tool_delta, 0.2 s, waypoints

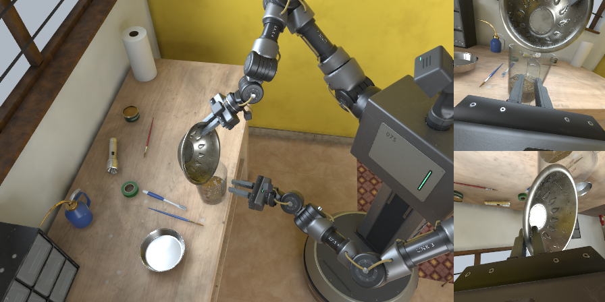R -132 951 801, -77 58 -26, 41 13 -90, 12. L -39 1125 686, -93 6 36, 36 0 93, 22. Camera 2104, -4 80 60, 100 6 0

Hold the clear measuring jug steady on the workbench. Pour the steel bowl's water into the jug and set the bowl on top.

R503502500494506505488 L501500500500500500478
